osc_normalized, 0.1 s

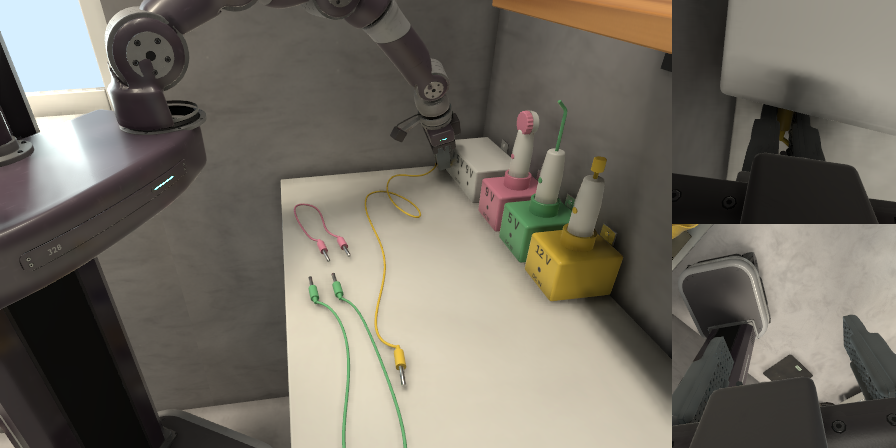R 263 -356 262, 0 0 -100, 0 -100 0, 94. L 422 648 39, 11 39 -91, 47 -83 -30, 13. Base. Camera 584 -338 477, -35 78 -52, 92 38 -4

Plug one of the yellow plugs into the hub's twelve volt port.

[0.000, 0.000, 0.000, 0.000, 0.000, 0.000, -1.00, -0.003, 0.000, 0.006, 0.001, -0.004, 0.001, 0.41, -0.002, -0.001, 0.001]
